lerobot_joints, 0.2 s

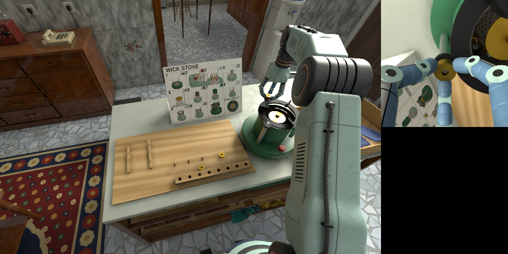R joints 27 47 51 3 77 -162, 576 -291 1031, -1 1 -100, -70 72 1, 21, tips 0 -18 147, 17 10 146, -16 10 147. Torso joints 287. Base. Head -12 50. Camera 47 194 1534, 63 -13 -77, -21 -98 0
{"j1.pos": 26.8, "j2.pos": 46.8, "j3.pos": 50.6, "j4.pos": 3.4, "j5.pos": 76.8, "j6.pos": -161.8, "grip.pos": 15, "thumb_x.pos": 0.0, "thumb_y.pos": -17.8, "thumb_z.pos": 146.7, "index_x.pos": 16.8, "index_y.pos": 10.3, "index_z.pos": 146.4, "middle_x.pos": -15.6, "middle_y.pos": 9.6, "middle_z.pos": 146.5, "t1.pos": 287.4, "forward.pos": 0.0, "left.pos": 0.0, "turn_left.pos": 0.0, "pan.pos": -12.1, "tilt.pos": 49.9}

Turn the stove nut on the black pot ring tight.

{"j1.pos": 26.8, "j2.pos": 46.7, "j3.pos": 50.8, "j4.pos": 3.1, "j5.pos": 76.7, "j6.pos": -133.4, "grip.pos": 5, "thumb_x.pos": 0.0, "thumb_y.pos": -8.8, "thumb_z.pos": 142.2, "index_x.pos": 6.3, "index_y.pos": 3.3, "index_z.pos": 141.5, "middle_x.pos": -5.7, "middle_y.pos": 3.1, "middle_z.pos": 141.5, "t1.pos": 287.4, "forward.pos": 0.0, "left.pos": 0.0, "turn_left.pos": 0.0, "pan.pos": -12.1, "tilt.pos": 49.9}
